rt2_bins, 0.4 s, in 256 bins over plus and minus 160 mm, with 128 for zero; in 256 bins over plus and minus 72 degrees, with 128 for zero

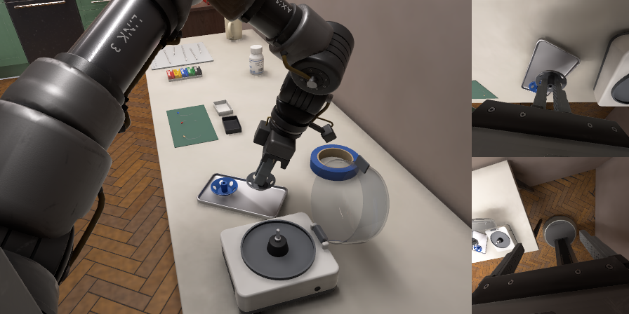R 455 50 384, 0 0 -100, 0 -100 0, 110. L 393 575 71, -35 15 -93, -39 -92 0, 13. Camera 221 25 526, 18 80 -58, 97 -25 -5

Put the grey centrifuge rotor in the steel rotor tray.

0 128 128 128 128 128 128 0 128 128 125 128 128 128 235
